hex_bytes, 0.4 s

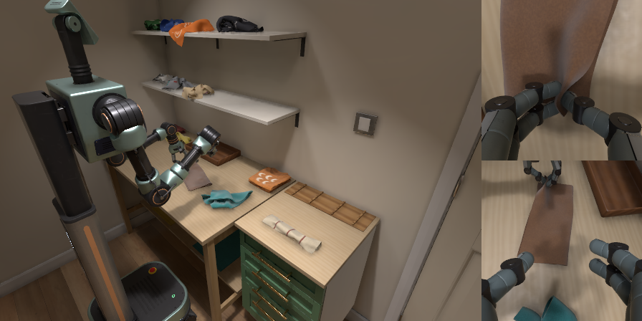R -202 615 1182, -26 74 62, 81 -18 56, 59, tips 0 -39 146, 12 37 147, -12 37 147. L -368 765 1396, 20 98 9, -83 22 -51, 0, tips 0 7 143, 12 -8 145, -12 -8 145. Base. Camera 816, -1 48 88, 100 3 0

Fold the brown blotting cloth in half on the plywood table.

80080080080080080087980080080080080080080080080076A74079480E7FF911FFF800800800800800800800800800800800800
